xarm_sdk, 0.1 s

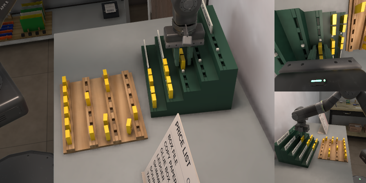R 619 -353 127, 0 0 -100, -87 50 1, 26. Base. Camera 49 -1020 901, 36 60 -72, 82 -57 -6
arm.set_servo_cartesian([618.5, -352.8, 127.1, 179.7, 0.0, -119.7])
arm.set_gripper_position(200)
base.move(0.0, 0.0, 0.0)

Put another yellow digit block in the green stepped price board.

arm.set_servo_cartesian([618.7, -353.6, 133.9, 179.8, 0.0, -119.7])
